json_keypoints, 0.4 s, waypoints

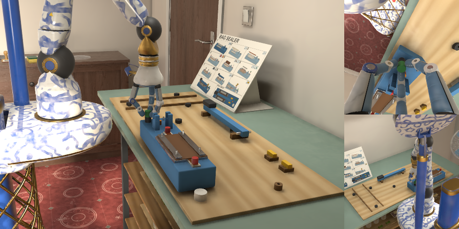R 316 -134 103, -1 0 -100, 100 -1 -1, 19, tips 0 -18 145, 15 9 146, -15 7 145. Base. Camera 12 -1195 470, 32 89 -32, 94 -33 2
{"arm": {"points": [317.4, -134.3, 222.9, 296.6, -134.1, 103.1, 335.6, -134.4, 102.7], "thumb": [0.0, -18.3, 145.2], "index": [15.3, 8.6, 145.6], "middle": [-14.8, 7.5, 145.0]}, "base": [0.0, 0.0, 0.000]}

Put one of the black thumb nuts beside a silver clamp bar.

{"arm": {"points": [343.2, -113.8, 263.5, 315.1, -113.6, 143.8, 368.9, -114.0, 143.3], "thumb": [0.0, -25.0, 146.2], "index": [21.3, 11.6, 146.6], "middle": [-21.8, 12.3, 146.1]}}
